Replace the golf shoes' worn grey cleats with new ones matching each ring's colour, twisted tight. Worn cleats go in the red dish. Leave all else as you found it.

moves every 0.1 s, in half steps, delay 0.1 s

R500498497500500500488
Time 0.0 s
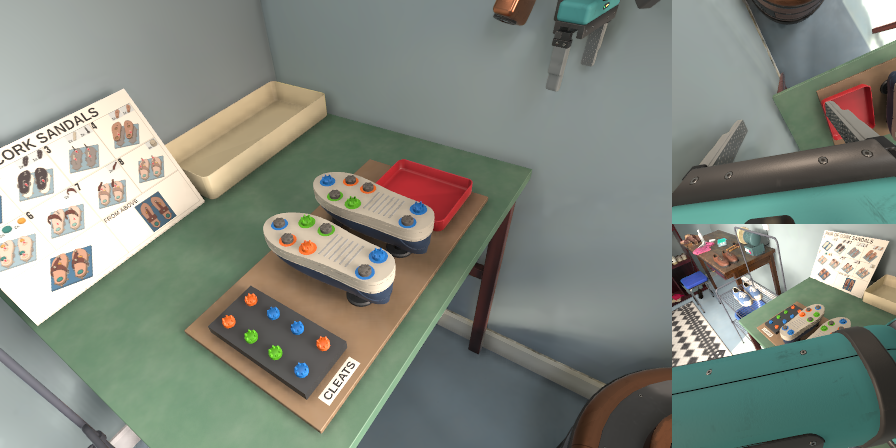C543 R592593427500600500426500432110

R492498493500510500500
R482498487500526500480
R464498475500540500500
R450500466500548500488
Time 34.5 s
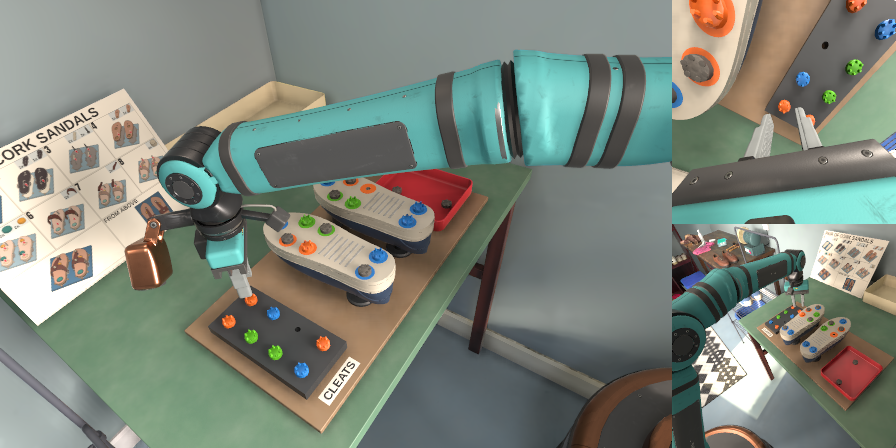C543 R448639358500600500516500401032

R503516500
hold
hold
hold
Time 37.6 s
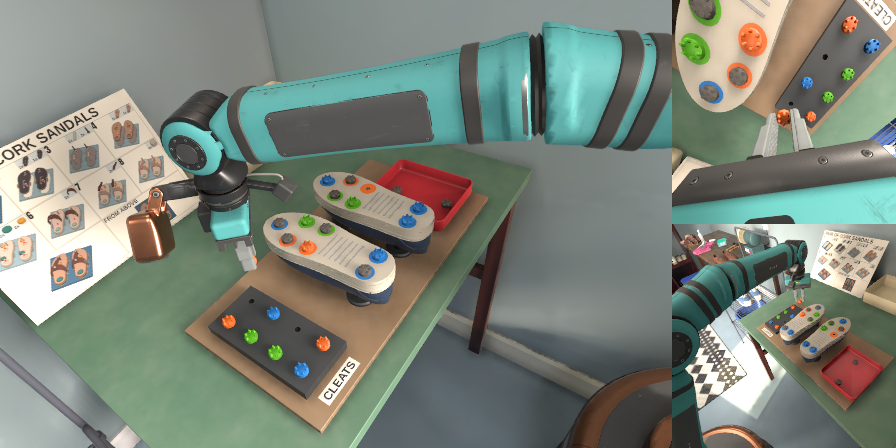C543 R453625362500600500518500402019

R593452582500498500500
R600470587
R602484587502498499500
R604492589502496499500
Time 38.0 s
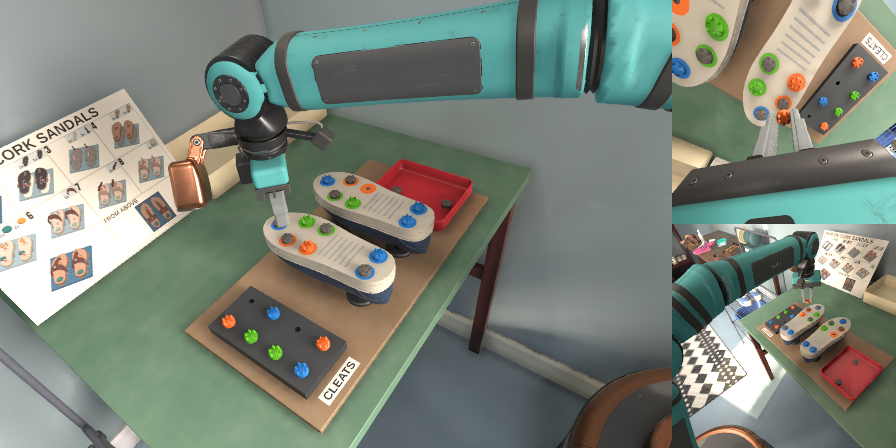C543 R468616376499600500519500402019

R602498590
R602502590
R600508587500498500500
R595512581
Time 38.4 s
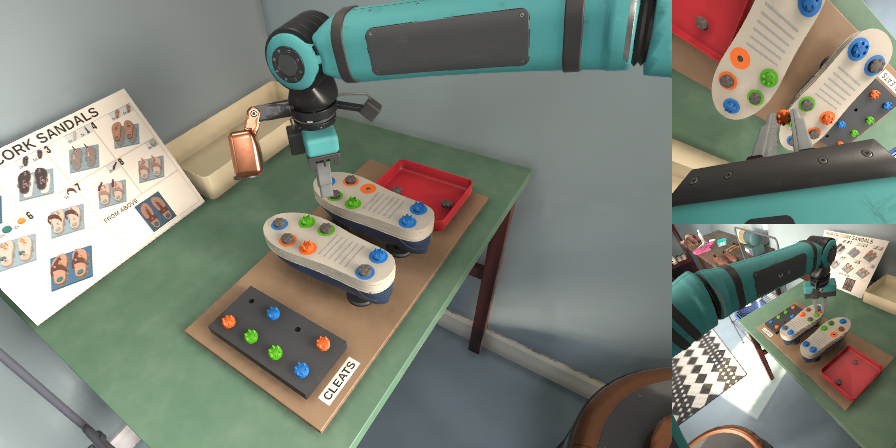C543 R485616391500600500520500402019

R579522567
R560530550
R538534531
R520530515
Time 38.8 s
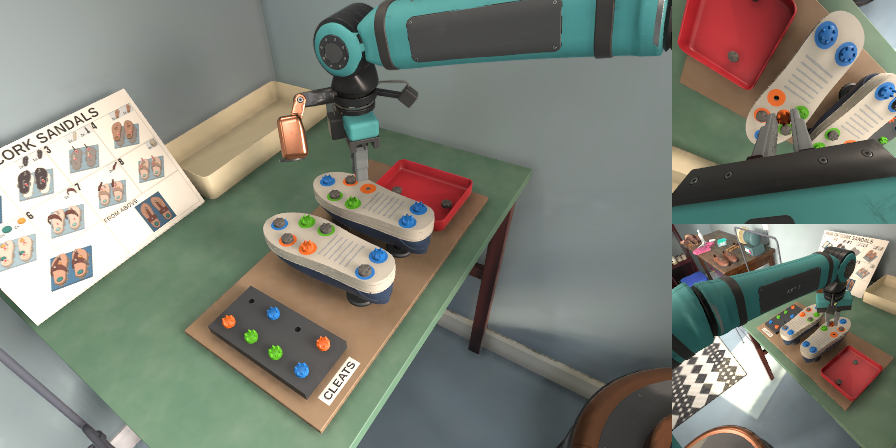C543 R499619403499600500521500402019

R509518505
hold
R503502500
hold
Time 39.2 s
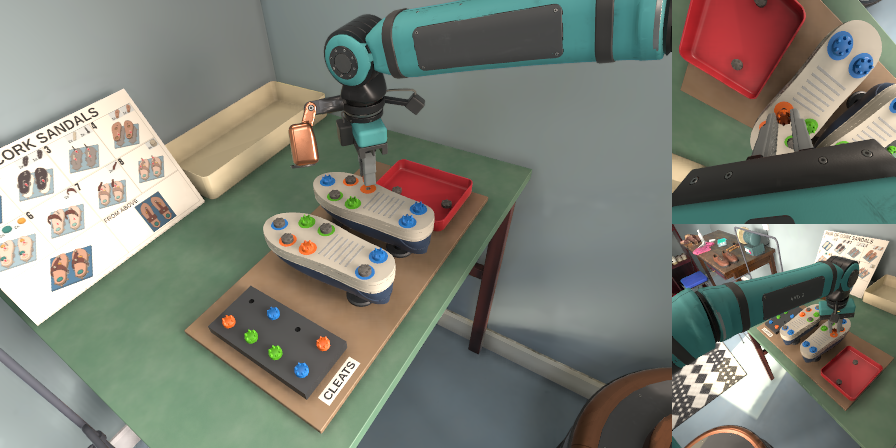C543 R502624405500600500521500402019

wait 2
R500504500
R499512498
R499516498
R500516497
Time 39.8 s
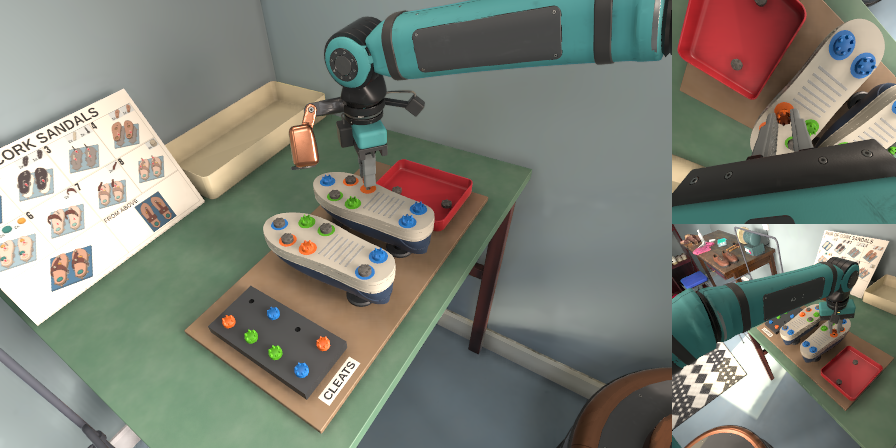C543 R501625405500600500521500402019

R502512499
R503510500500506500500
R503506500500540500500
R502502499500580500500
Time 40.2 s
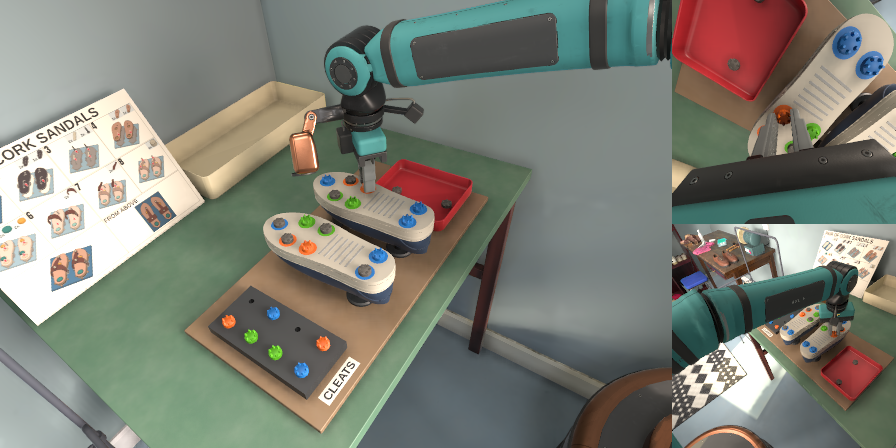C543 R501628405500600500521500402019

R502500499500616500500
R502500499500632500500
R502500499500640500500
R502500499500640500500
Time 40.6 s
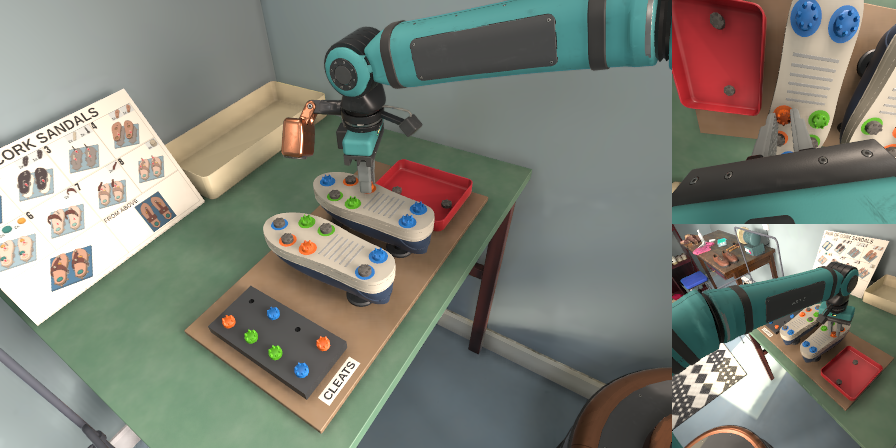C543 R501628405500600500465500406019

R502500499500640500500
R502500499500640500500
R502500499500642500500
R502500499500642500500
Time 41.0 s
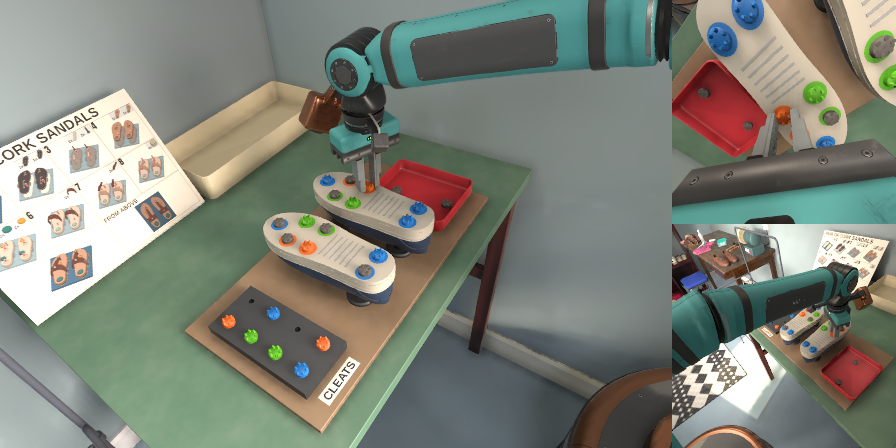C543 R501628405500600500407500462019

R502500499500642500500
R502500499500640500500
R502500499500640500500
R500500497500638500500
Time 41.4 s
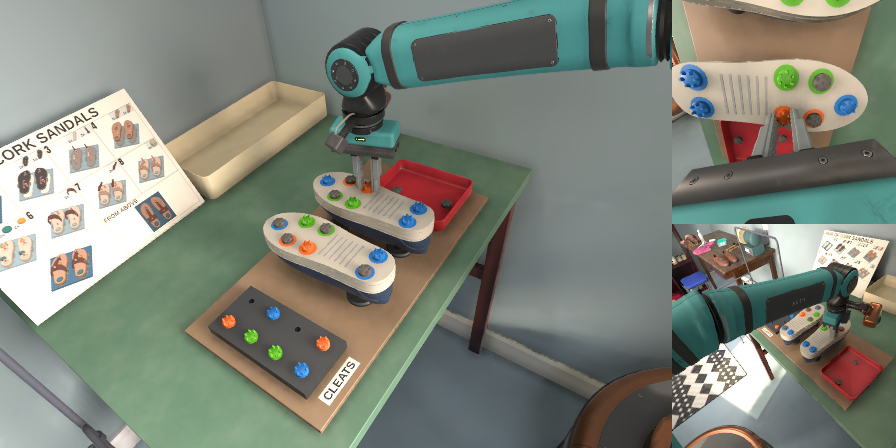C543 R501628405500600500415500552019

R500500497500624500500
R500500497500602500500
R500498497500574500500
R500498497500550500500
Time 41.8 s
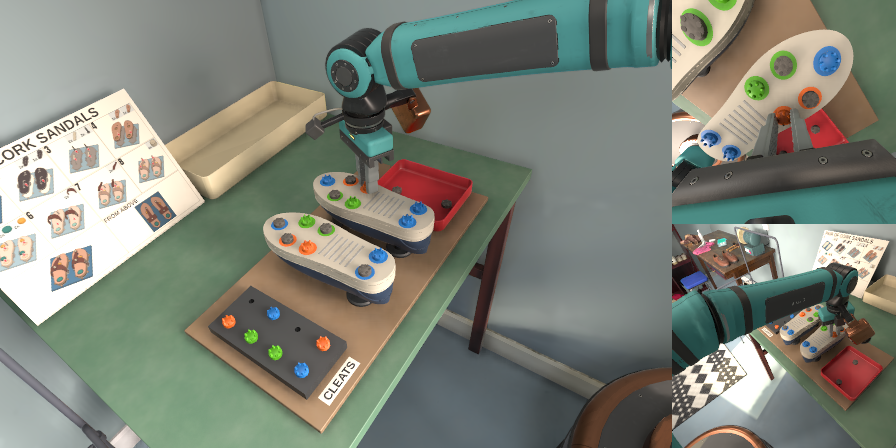C543 R501628405500600500467500595019

hold
R502498499500512500500
hold
hold
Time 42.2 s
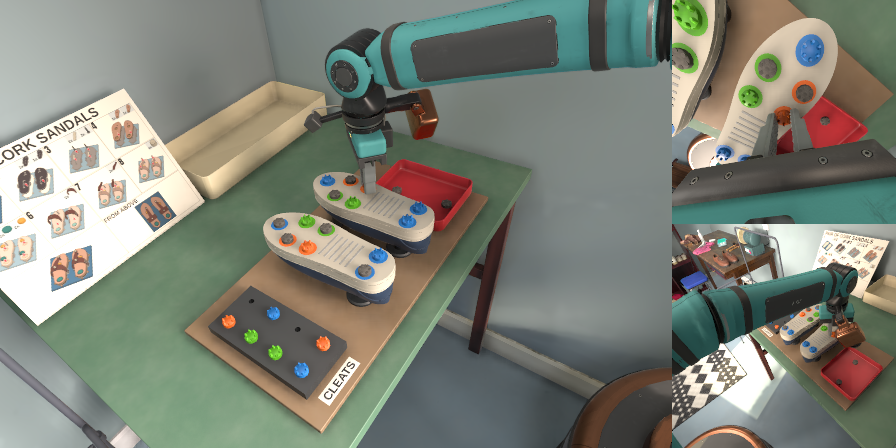C543 R501628405500600500482500598019

hold
R502498499500502500510
R502496499500500500508
R502494499
R502490499
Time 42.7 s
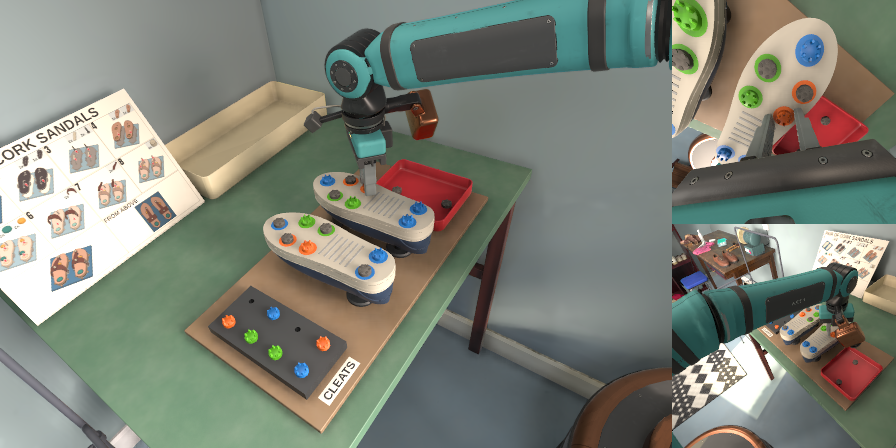C543 R501628405500600500483500598028

R502480499
R500468503500500500505
R486464514500502500500
R468468528
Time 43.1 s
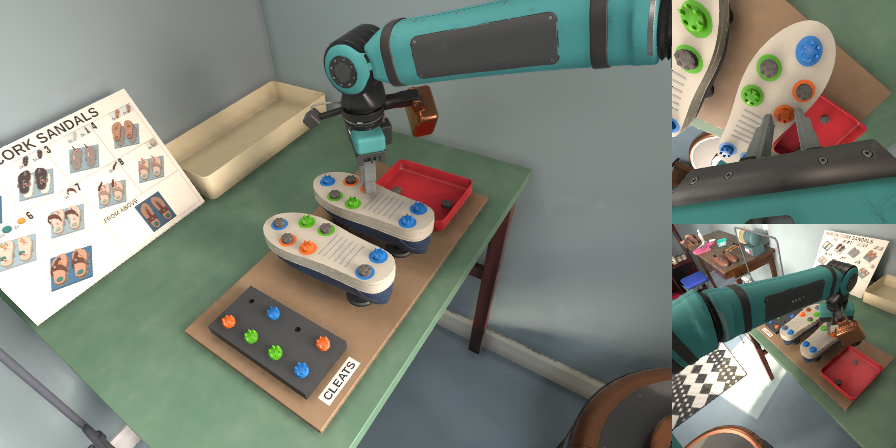C543 R501626405500600500483500598032

R457482536
R457494536
R473504524
R486508511501502502500
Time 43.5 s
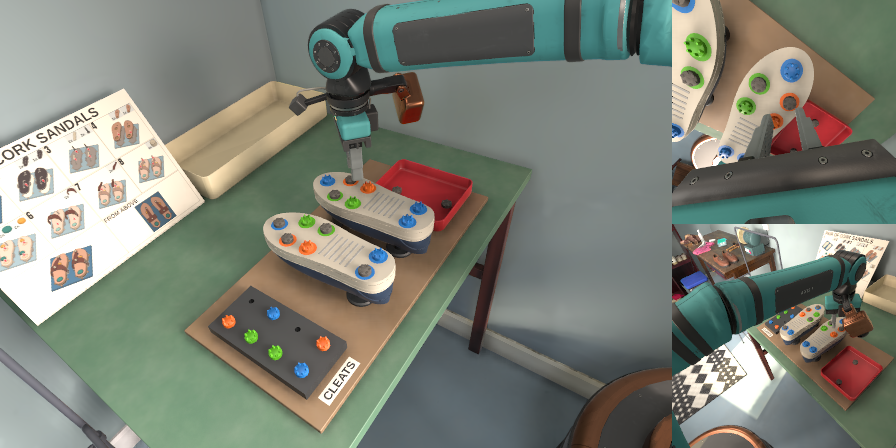C543 R495622410501600500483500599032

hold
hold
hold
R503498500
